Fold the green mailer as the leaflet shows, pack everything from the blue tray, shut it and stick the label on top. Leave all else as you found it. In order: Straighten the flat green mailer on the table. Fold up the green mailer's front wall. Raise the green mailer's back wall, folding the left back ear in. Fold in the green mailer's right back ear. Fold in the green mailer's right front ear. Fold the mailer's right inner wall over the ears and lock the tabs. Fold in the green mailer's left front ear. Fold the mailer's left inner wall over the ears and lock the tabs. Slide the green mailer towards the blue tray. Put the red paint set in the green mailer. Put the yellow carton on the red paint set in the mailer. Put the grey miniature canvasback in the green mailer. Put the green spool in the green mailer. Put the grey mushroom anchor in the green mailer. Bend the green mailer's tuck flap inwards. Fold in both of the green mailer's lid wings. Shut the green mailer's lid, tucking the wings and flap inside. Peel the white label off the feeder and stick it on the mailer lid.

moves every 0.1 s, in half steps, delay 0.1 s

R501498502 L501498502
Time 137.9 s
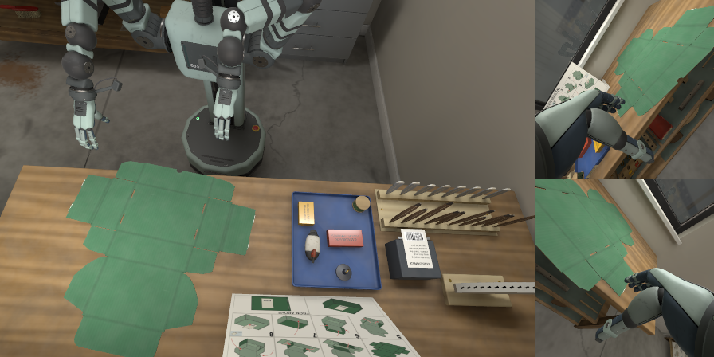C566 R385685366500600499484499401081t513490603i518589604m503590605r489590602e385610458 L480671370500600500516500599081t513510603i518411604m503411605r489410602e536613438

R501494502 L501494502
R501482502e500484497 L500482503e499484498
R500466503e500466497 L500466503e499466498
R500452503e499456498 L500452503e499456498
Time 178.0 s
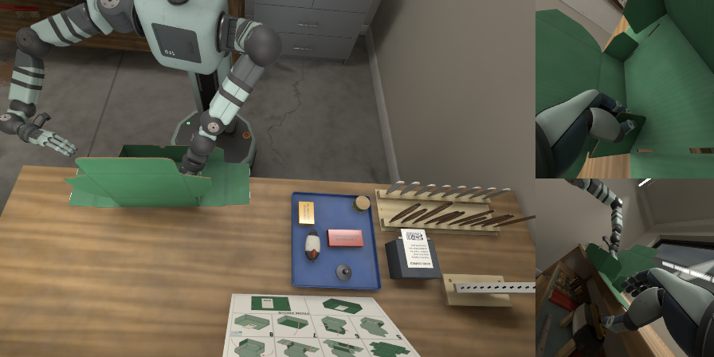C566 R346715366567567469561426472058t512504605i518574606m503574605r489575602e322674444 L449708331508598482585503553000t514466602i517456605m503458603r490460600e507615386

R517580483497506492500
R549546489
R562504494
R553474498
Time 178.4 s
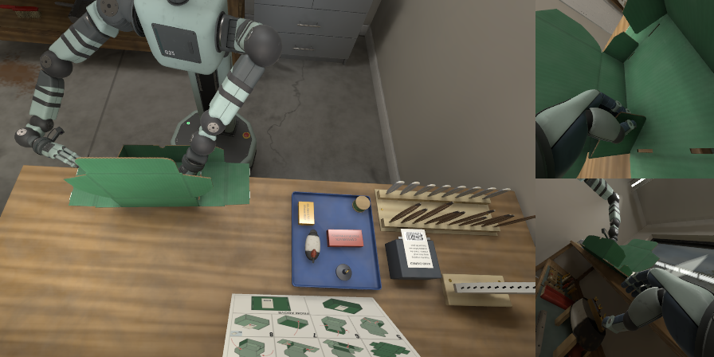C566 R347728363570562464555421471058t512504605i518574606m503574605r489575602e329689439 L449708331508598482585503553000t514466602i517456605m503459602r490460600e507614386

R539454499500498500500
R521438495501494502500
R512428486502492506500
R513428473506488511500
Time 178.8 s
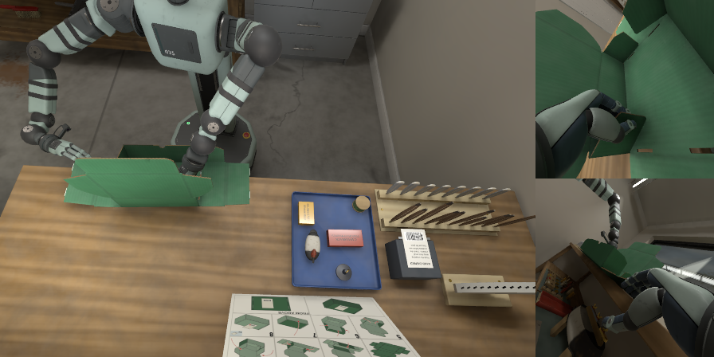C566 R358720362570562465556421473058t512504605i518574606m503574605r489575602e324678440 L449708331508598482585503553000t514466602i517456605m503458603r490460600e507615386

R518434460506484515500
R522446446507482517500
R525454437506480518500m500502500
R529458434506480518500
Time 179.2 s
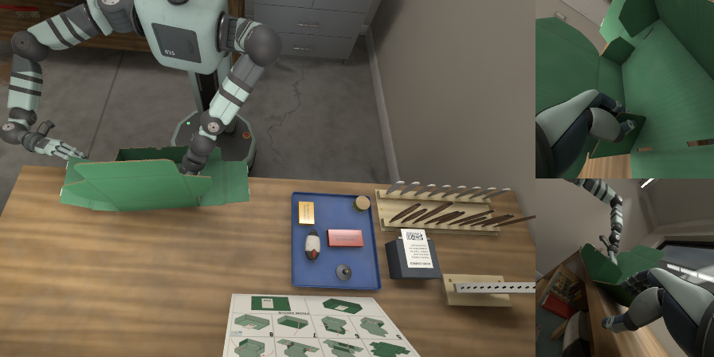C566 R360706354567570475566428476057t512504605i518574606m504573605r489575602e325667433 L449708331508598482585503553000t514466602i517456605m503459602r490461600e507615386

R533458436505480516500m499502500
R536460444505482516500m499502500 L505522506
R535464457503484515500 L504516505506500495500
R533468471502488513500 L504508502507500490500
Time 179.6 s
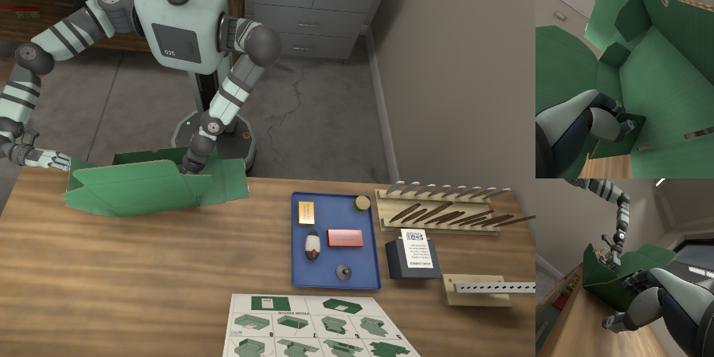C566 R366698342562577486576437483058t512504605i518574606m503575605r489575602e337664416 L449708331508598483585503553000t514466602i517456605m503459602r490461600e507614386

R535472484501490512500 L502500499507502490500
R545470494500488510500 L502498499
R556468498502486509500 L503498500500500497500
R566472501501488512500 L502500503
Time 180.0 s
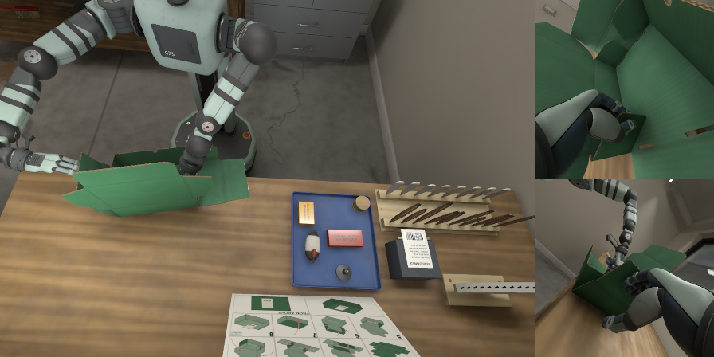C566 R374691337555583494583445491058t512504605i518574606m503575605r489575602e344659410 L449708330513598487585496552000t515466602i517456605m503459603r490461600e504613387

R558480502500490510500 L502502503502500499500
R532488503m501500500
Ri500502500m500499500
Ri500502499 L500502503
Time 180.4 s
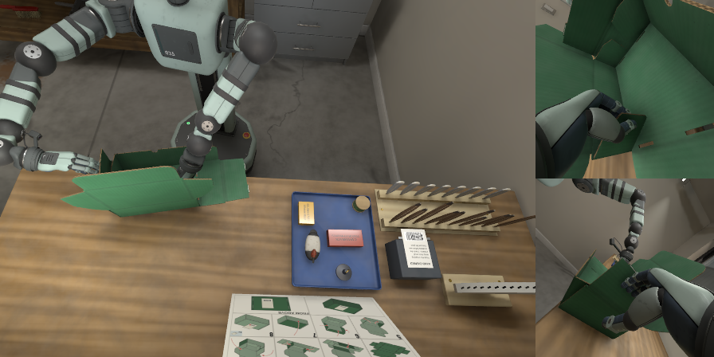C566 R385687336550587498587450497058t512504605i518573606m503576605r489575602e347653407 L449707330514598487585495553000t515466602i517456605m503458603r490461601e504613387

R501500502i500503499m500499500
hold
hold
hold
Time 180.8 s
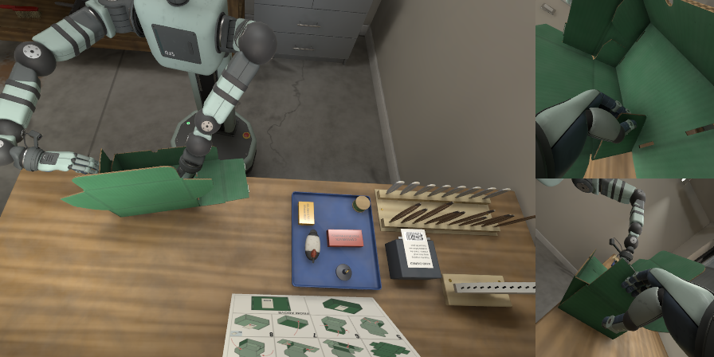C566 R384687336550586498586450497058t512504605i518574605m503575605r489575602e347653407 L449707330514598487585495553000t515466602i517456605m503458603r490461601e504613387

Ri500502500
hold
R504498505
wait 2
Ri500502501
hold
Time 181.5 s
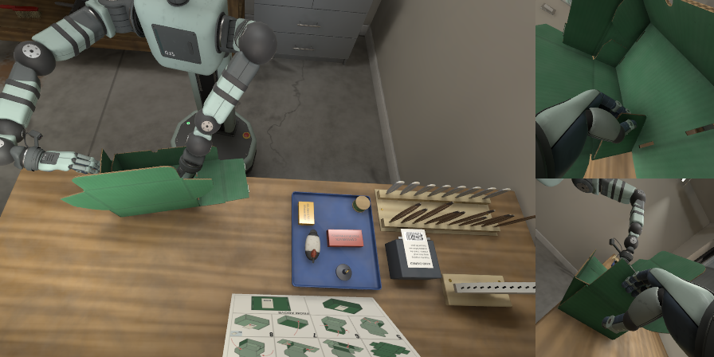C566 R385687336550586498586450497058t512504605i518575605m503575605r489575602e347652408 L449707330514598487585495553000t515466602i517456605m503458603r490461601e504613387

R501498504 L501502504500502500500 B500499501
R503500508500502500500 B501497503
R503500510 L501502504500502500500 B503494506
R502500513500504500500i500501499 L501502504500504500500 B504491508
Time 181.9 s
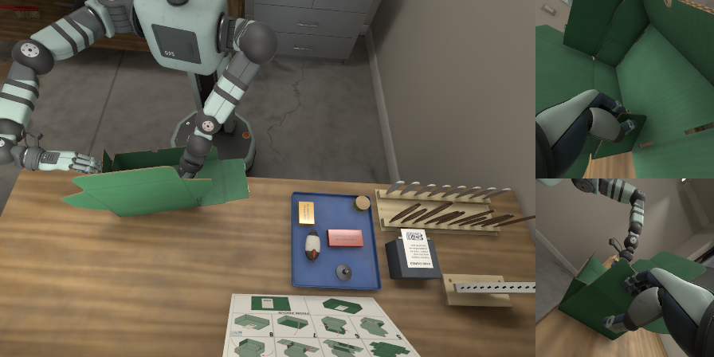C566 R385687337550586498586450497058t512504605i517576606m503575605r489575602e346652408 L449707330513598487585496552000t514466602i517456605m503458603r490460601e504613387

R502500516500504500500 L501504504502504499500 B504489510
R503500518500504500500i500500499 L502504506500506497500 B504488512
R504498519500506500500 L500502507500506500500 B505487514
R504498519500506500500 L503502508500506500500 B505487514
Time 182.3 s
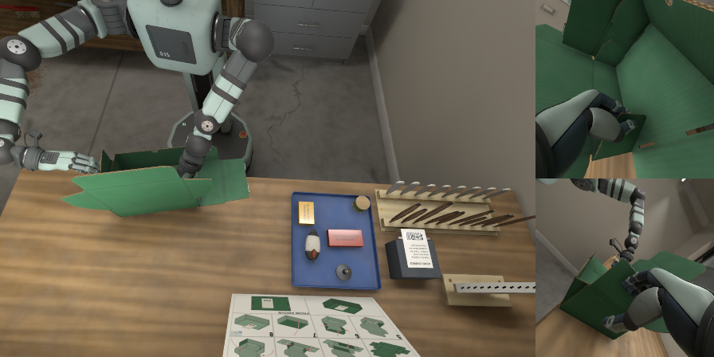C566 R384687337550586498586450497058t512504605i517575605m503575605r489575602e339648407 L449707330514598487585495552000t515466602i517456605m503459603r490461600e502613388

R504500519500506500500 L502502506500506500500 B505487514
R504500519500506500500 L502502506502506499500 B505487513
R505498516 L503502508502506499500 B505487512
R503498515500504500500 L502502506500504500500 B504489511
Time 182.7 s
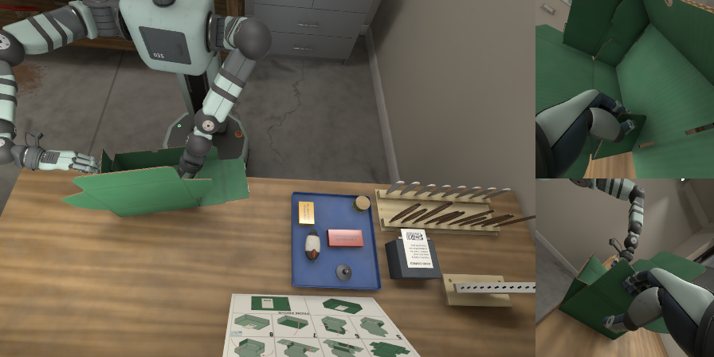C566 R385687337550586498586450496058t512504605i517575605m503575605r489575602e332643405 L449707330514598487585495552000t515466602i517456605m503458603r490461601e501613390

R504498512 L502502506500504500500 B504491509
R506498511i501500501 B503494506
R505498506501502502500 B501497504
hold
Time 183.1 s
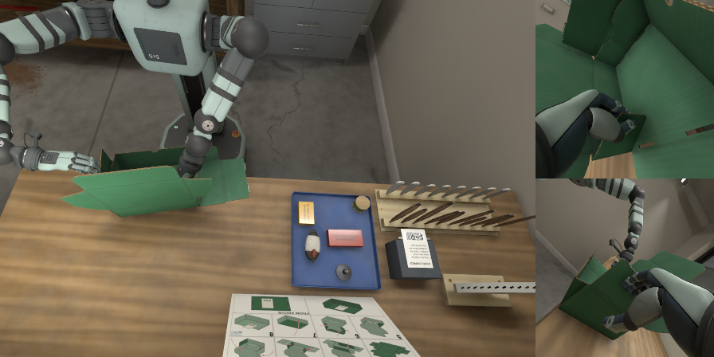C566 R384687337551586498586449497058t512504605i518575605m503575605r489575602e329641403 L449707330514598487585495553000t515466602i517456605m503459603r490461601e499612391

L502502503
R502500503i500501500 Lt503468480m502509495r500503499
hold
R501500502
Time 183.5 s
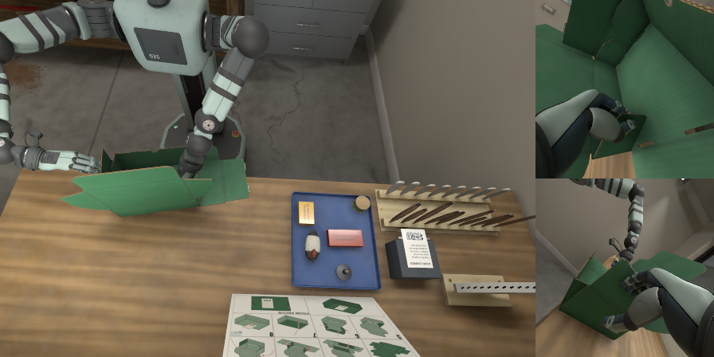C566 R385687337550587498586450496058t512504605i518574606m503575605r489575602e328640403 L449707330514598487585495553000t514466602i517456605m502459603r490461601e499613391

Ri500501499
Ri499501499 Lt503468479r501504498
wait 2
Ri500502500 L498508501498490504500
R503498500 L497518500494480509500
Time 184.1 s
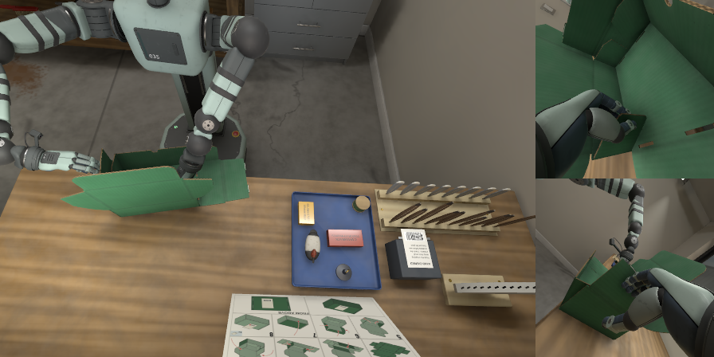C566 R385687337550587498586450496058t512504605i517574605m503575605r489575602e329640403 L449707330514598487584496553000t514466602i517457605m502459603r490461601e499613391

R504496492498494501500 L497522500496480508500
R507496482500488503500 L500522503498486504500
R511496467501482504500 L501522504500492503500
R516494458499478506500 L504520505503498500500t505467479m502506496r501503499
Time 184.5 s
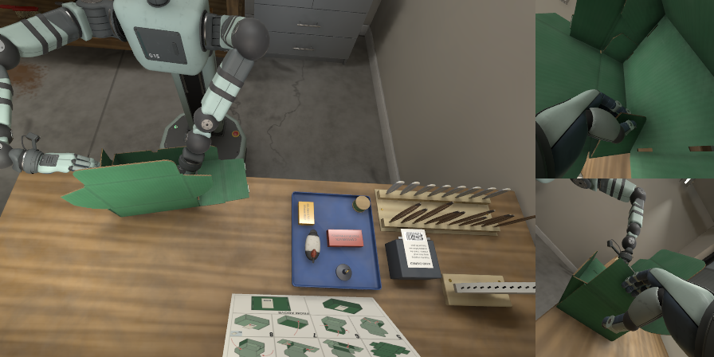C566 R385686334549587501587451502058t512504605i518575605m503575605r489575602e331643401 L448708330510598483577503563000t513466602i517457605m502459603r490461601e500614390

R525496467496482508500 L504514502506500495500
R537498480494488512500 L503504500508500491500
R549504496491494522500 L503498500507500492500
R555512507487498529500 L504494499506500495500
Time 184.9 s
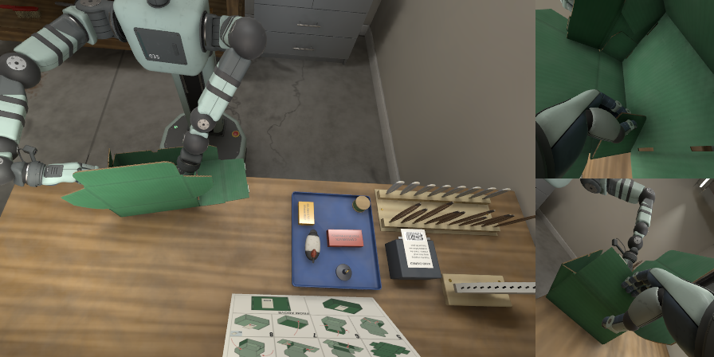C566 R391686328542591504590458514058t512504605i518574605m503575605r489575602e343649392 L448708329514598487577498564000t514466602i517457605m502459603r490461601e498613390

R549522513485502533500 L503494500
R538530514485504536500i500503500 Lt503470481i498523487m502506497
R526538511485504536500 Lt503473484i498520489m502505497
R514542509485504533500 Lt502475487i499519491m501504498r500502499
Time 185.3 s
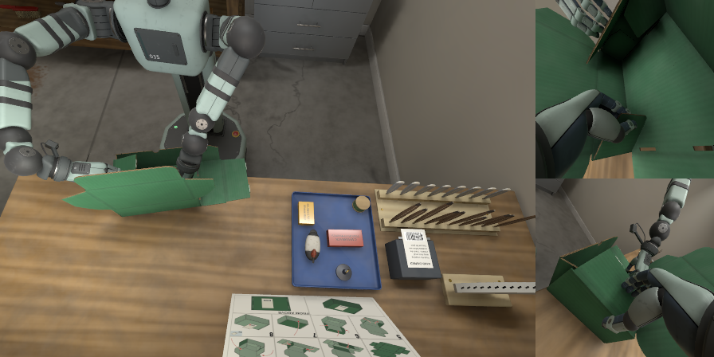C566 R399691329518598493597483516057t512504605i517573605m503575605r489575602e350633393 L449707329515598489577495564000t514466602i517456605m503458603r490461601e496612391

R506534505491502522500 Lt503472484i498521489m500506497r500503499
Ri501504500 Lt504469481i498523487m500507496r501504498
Lt504467478i498524485m501508495
Lt505465477i497527485m502510495r501505498
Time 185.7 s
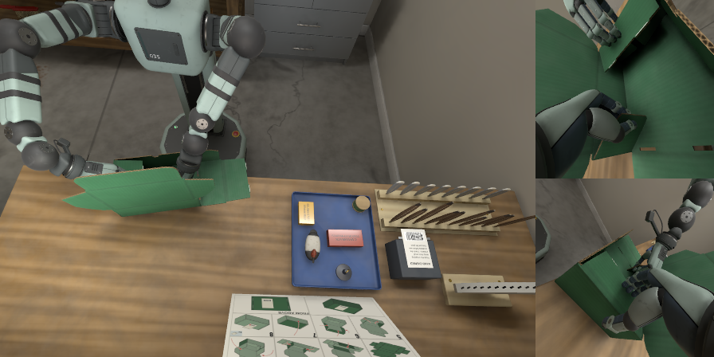C566 R401695330506599488599495515058t512504605i517576605m503574605r489575602e358626394 L449707329515598489577496564000t514467602i517457605m503459603r490461601e496612390

Lr501504498
Ri500500501
Ri500499501
hold
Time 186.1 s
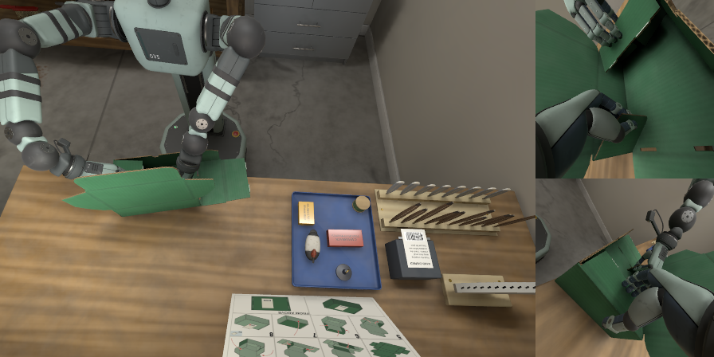C566 R401695330506599487599496515059t512504605i518577606m504574605r489575602e358625394 L449707329515598489577496564000t515467603i518457606m502460603r491462601e496612391

R500504503502500499500i500498500
R500502503504498482500i500497500
R501500502507496462500m499501501
R498496501508494454500
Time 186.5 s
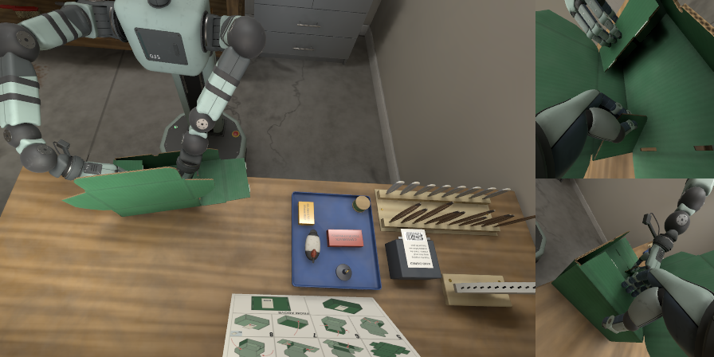C566 R401695330515598489598486516058t512504605i518575606m503575605r489575602e356628393 L449707329515598489577496564000t515467603i518458606m502460603r491462601e496612391

R498496501509494451500m501500500
R498494501509494451500m501500500
R498496501507494455500i499499500
R496498501504496472500i499499499
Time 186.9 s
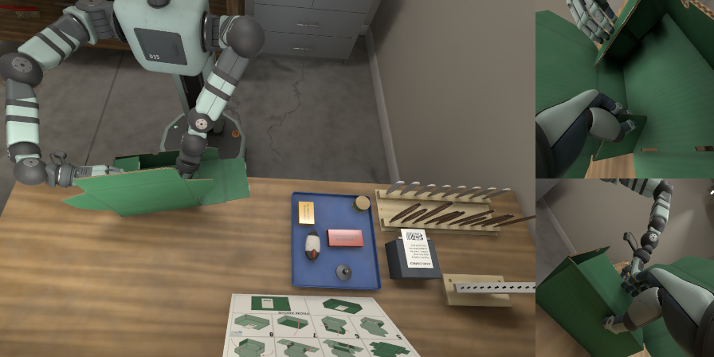C566 R402694330545589496588457519059t512504605i518574606m504575606r489575602e346648391 L448707329515598489577496564000t515467603i518457606m502460603r491462601e496612391

Rt500507500m500498499r500497500
Rt500509500i500498500r500495500 Lr500502499
Rt500509500i500497500m500497499r500494500
R502502503500502503500t500509500
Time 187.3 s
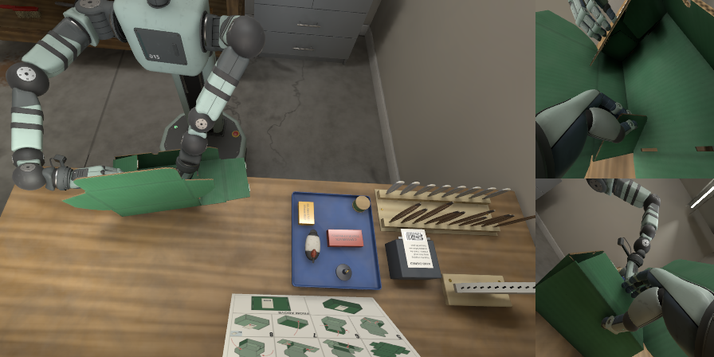C566 R402694330555583499582446519058t513503604i517574605m504574605r489573602e345656391 L448707329515598489577496564000t515467603i518457606m502460603r491462601e496612391

R506510501494504519500
R509520498487506537500
R509526498482506546500
R508528497481506549500
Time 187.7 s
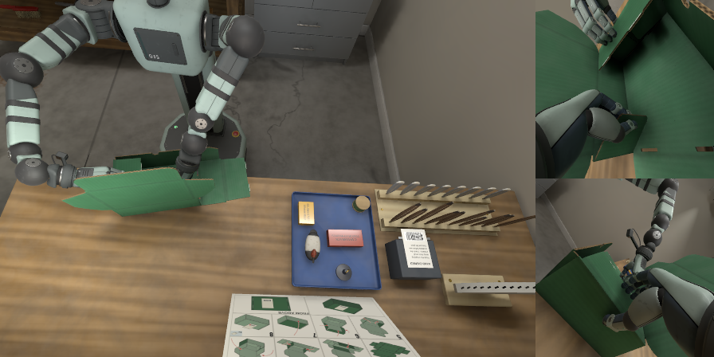C566 R402697329539592492591463519052t513508604i517573605m504572604r489569602e346647391 L448707329515598489577495564000t515467603i518457606m502460603r490462601e496612391

R504530495482508546500t500507500i500495501m500496501r500497500
R501530494481508539500t500507500r500496500
R496526495479504523500i500495500
R494522495479502508500t500506500i500495500m500497500r500497500
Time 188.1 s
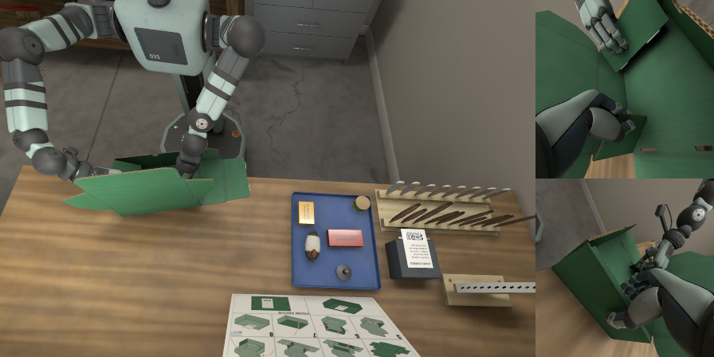C566 R402703327510597477598494518045t513512605i517570606m504569605r489566602e358629392 L448707329515598489577496564000t515467603i518457606m502460604r490462601e496612391

R492520496477502499500i500495499m500497499r500497500
R492520496478500497500t500505499i500494499m500496499r500496500
R494516495478500497500t500505499m500496500r500496500
R494514495478500497500t500505499i500495500m500496500r500496500 Lt503464477
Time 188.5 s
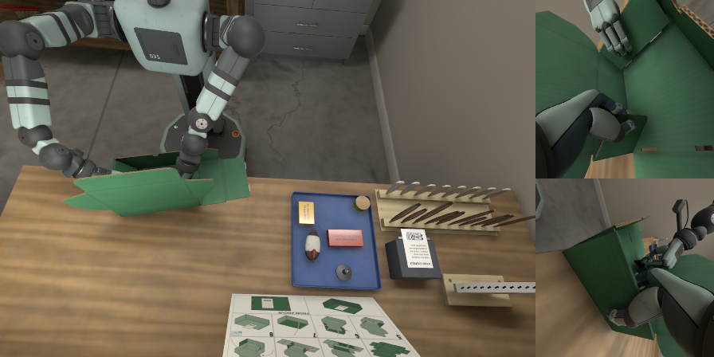C566 R401707325510592462598497518036t513517604i517566605m504565605r490563602e360626393 L448707329515598489577496564000t515467603i518457606m502460604r490462601e496612391

R495510496478500497500
R495510496479500495500t500505499i500495500m500497500r500497500
R496506498488500497500t500506499i500494500m500497500
R497504500t500507499i500493500m500496500r500498500
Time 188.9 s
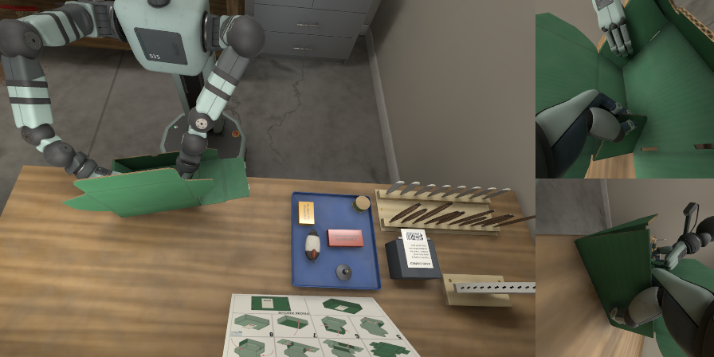C566 R400709324513584448598497519028t513521603i517563605m504562605r490559602e359625393 L448707329515598489577496564000t515467603i518457606m502460604r490462601e496612391

Rt500507499i500493499r500498500
Rt501508498i500492498m500496499r500497500
Rt501510498i500491498m500495499
R500502500500502503500t501512497
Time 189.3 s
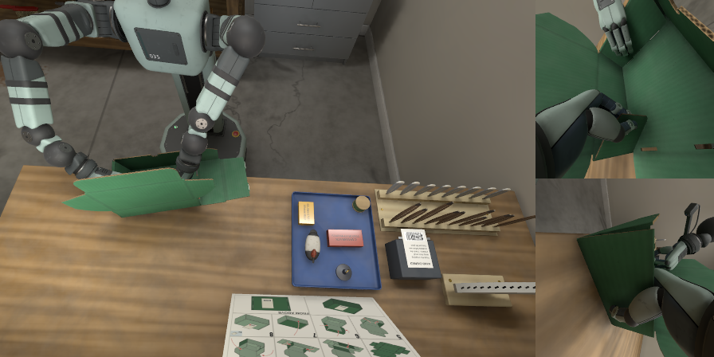C566 R400709324513584448598497519024t513523603i518560605m504559605r490556602e359625393 L448707329515598489577496564000t515467603i518457606m502460604r490462601e496612391

R498502501498502504500t501513497r500497499
R498502501499504506500t502514496i499491498m500496499
R497502500500504507500t502515496i499489498m500495499r500497499
R497502500499504508500t502516495m500494499
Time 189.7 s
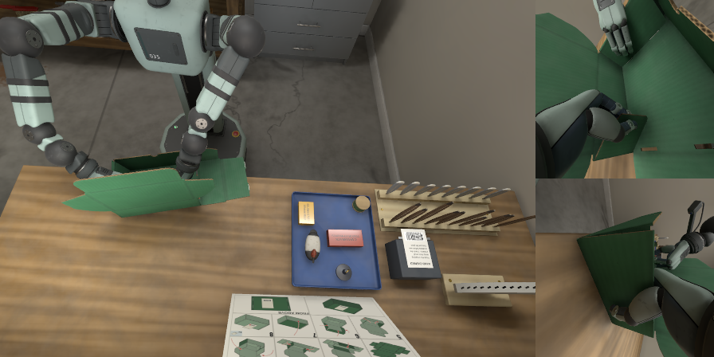C566 R400709324509584447599500517022t513524603i517559605m504558605r489555602e360624394 L448707329515598489577496564000t515467603i518457606m502460604r490462601e496612391

R497502500498504507500t502517495i500488498 Lm502510494
R497504500499504506500t502518494i500487497m500493498
R497504500499504506500
R497502500501504504500t502519493i500485496r500497499
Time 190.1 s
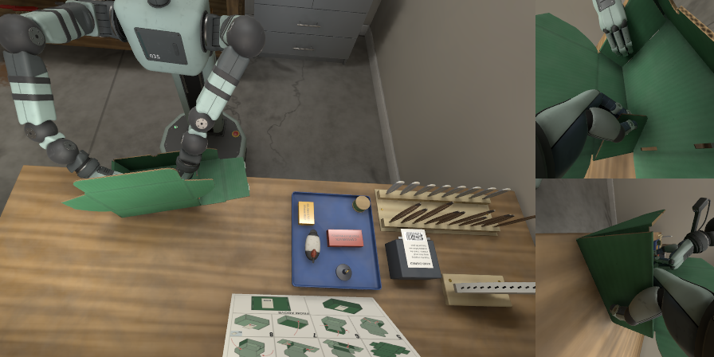C566 R400709324506584446599503515022t513525604i517560605m504558605r489555602e362623394 L448707329515598489577496564000t515467603i518457606m504460604r490462601e496612391

R497500500502502499500t502520493m500492498
R497498500500500497500t502521492i500484496r501496499
R497496500500498497500t502522491m500492497
R498494501501496494500t503525490i499483495m500491497
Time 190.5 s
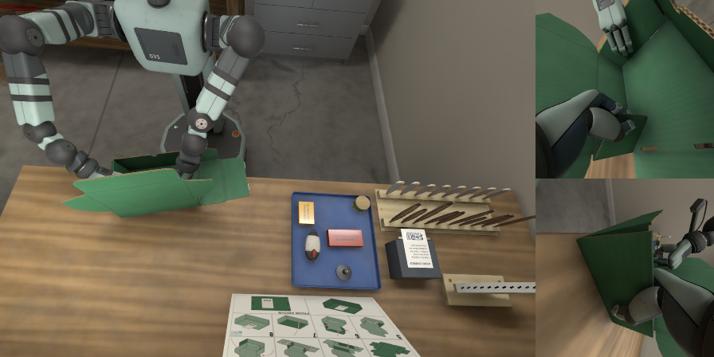C566 R400709323508584446599501516020t513525604i518558605m504557605r490555602e361623394 L448707329515598489577496564000t515467603i518457606m504460604r490462601e496612391

R498492501500496493500t503526489i499483495m500491497
R500490503500496493500
R500490503502496493500t503527487i499484494m500491497r500496499
R500492503501496494500t503528487i499484494
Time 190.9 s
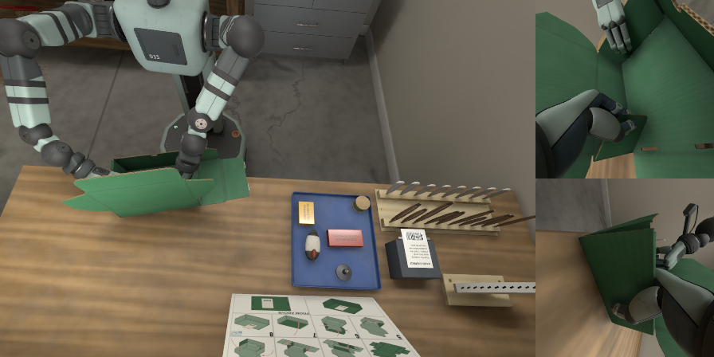C566 R399708323513584448598496519014t514527603i518554605m504553604r490553602e359625394 L448707329515598489577496564000t515467603i518457606m504460604r490462601e496612391

Rt503530486i499484494m500492497
Rt503531485i500484494r500497499
Rt504531484m501492497r500497499
Rt504532483i500484494r500497499
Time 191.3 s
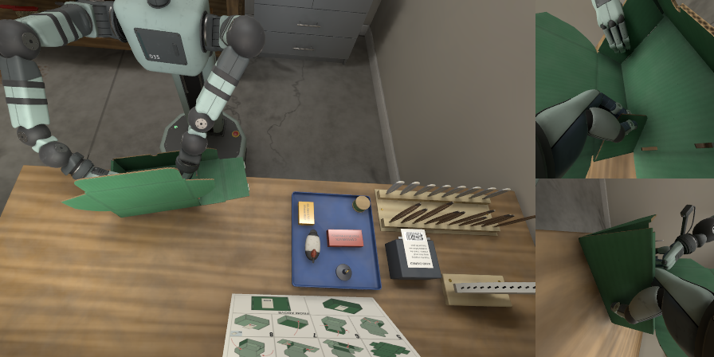C566 R399707323514584448598496520011t514528604i517551604m503552604r490551601e358626393 L448707329515598489577496564000t515467603i518457606m504460604r490462601e496612391

Rt504532482
Rt504533481i500485493m500493497r500497499
Rt504534481i500484493
Rt504534480i499484492m500493497
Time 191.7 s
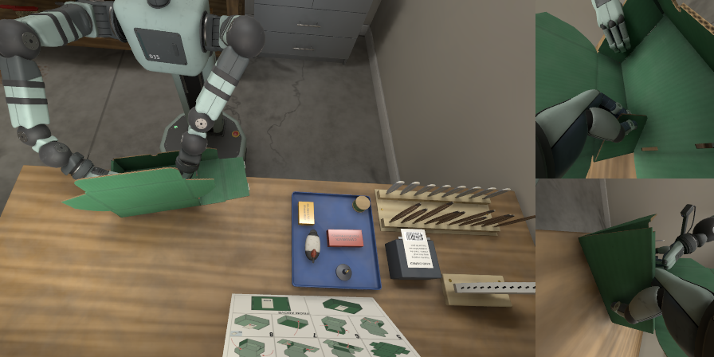C566 R399707323514584448598496519009t514529603i518550604m504550604r490550601e358625394 L448707329515598489577496564000t515467603i518457606m504460604r490462601e496612391

Rt504535479r500497499
Rt504535478i499484492m500493497
Rt505538477i502482492m500490496
Rr500497499
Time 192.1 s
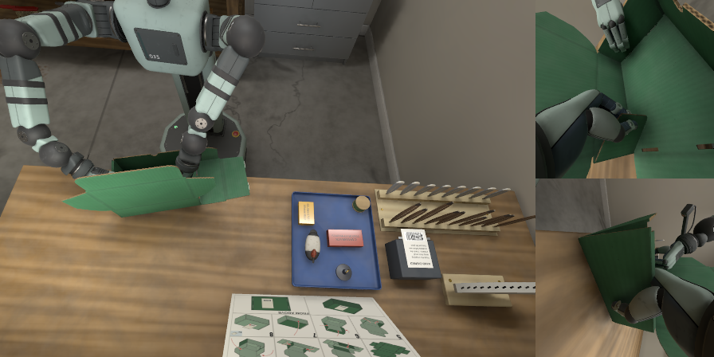C566 R399707323514584448598496519005t514530603i515547603m504548604r489549601e358625394 L448706329515598489577496564000t515467603i518457606m504460604r490463601e496612391

hold
Ri502483492 Lt503464476m501509493r499500500
R504500499498502504500
R508504497497506512500m500491496
